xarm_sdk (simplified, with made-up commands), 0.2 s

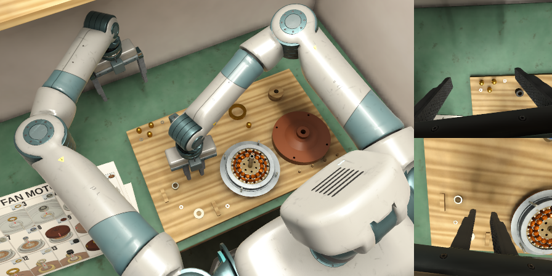R 420 106 100, -1 -1 -100, -7 -100 1, 30. L 747 201 178, 0 0 -100, 11 -99 0, 128. Base. Camera 21 214 1128, 42 -16 -89, -41 -91 -3
right.set_servo_cartesian([420.1, 105.9, 100.5, 179.5, 0.3, -3.8])
right.set_gripper_position(197)
left.set_servo_cartesian([746.9, 201.0, 177.8, -179.8, 0.0, 6.0])
left.set_gripper_position(850)
base.move(0.0, 0.0, 0.0)

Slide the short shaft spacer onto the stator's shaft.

right.set_servo_cartesian([431.9, 161.0, 70.4, 180.0, -0.1, -3.8])
left.set_servo_cartesian([747.0, 201.0, 177.7, -179.8, 0.0, 6.0])
